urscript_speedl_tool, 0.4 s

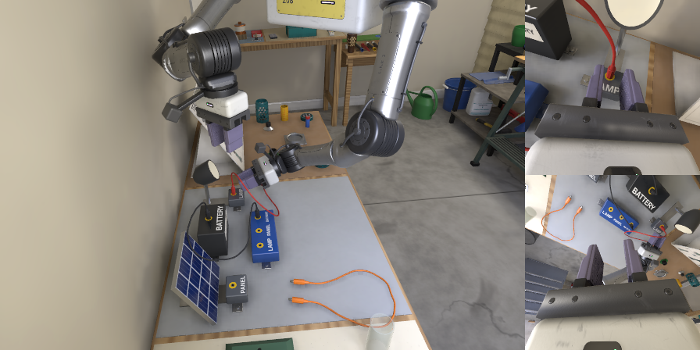R -92 333 608, 0 100 0, -75 0 66, 32. L -97 628 874, -92 31 -23, -24 0 97, 25. Base. Camera 697, -3 57 82, 100 6 0

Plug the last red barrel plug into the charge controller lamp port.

speedl(in_tool([0.000, 0.000, 0.000, 0.00, 0.00, 0.00]), a=5) # right
rq_move(167) # right
speedl(in_tool([0.068, 0.026, -0.130, 0.27, -0.76, -0.46]), a=5) # left
rq_move(167) # left
set_base([0.000, 0.000, 0.000])
